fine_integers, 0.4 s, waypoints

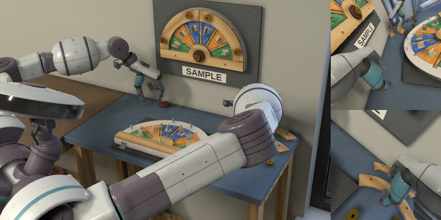R 974 41 865, 3 3 -100, 84 55 4, 30, tips 24 23 133, 24 93 135, 9 54 92. L 794 445 929, 2 0 -100, -81 59 -2, 29, tips 21 -24 153, 22 -91 154, 9 -55 92. Camera -110 -924 1755, 51 72 -48, 80 -60 -5
97410,4099,86483,14890,27511,603,2951,2369,2343,13337,2437,9259,13519,858,5409,9247,79358,44506,92896,-14152,27868,-163,2860,2119,-2412,15337,2181,-9143,15412,889,-5481,9242

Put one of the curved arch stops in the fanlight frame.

97438,3966,85883,14953,27417,559,2954,2375,2337,13329,2416,9325,13518,859,5426,9229,79323,44500,92831,-14156,27873,-156,2878,2110,-2442,15335,2171,-9134,15388,887,-5482,9254
